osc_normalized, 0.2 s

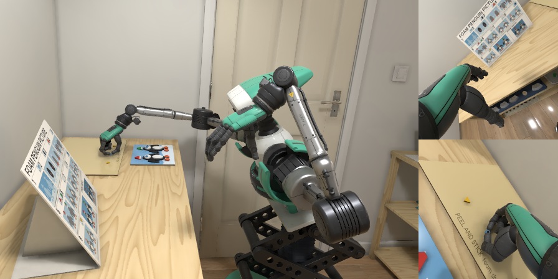R 732 -366 8, 0 0 -100, 86 50 0, 1, tips 17 34 106, 19 57 108, 7 44 69, -10 41 61, -21 40 56. L 339 330 273, 1 0 -100, -100 1 -1, 96, tips 15 12 123, 21 -106 124, 4 -106 125, -13 -107 122, -28 -104 102. Base. Camera 528 1135 561, -15 -94 -29, -99 13 7

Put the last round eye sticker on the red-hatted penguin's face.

[-0.044, 0.004, 0.070, 0.000, 0.000, 0.000, 1.00, 0.000, 0.000, 0.000, 0.000, 0.000, 0.000, 0.000, 0.000, 0.000, 0.000, 0.000, 0.000, 0.000, 0.000, 0.000, 0.000, 0.000, 0.000, 0.000, 0.000, 0.000, -1.00, 0.000, 0.000, 0.000, 0.000, 0.000, 0.000, 0.000, 0.000, 0.000, 0.000, 0.000, 0.000, 0.000, 0.000, 0.000, 0.000, 0.000, 0.000]
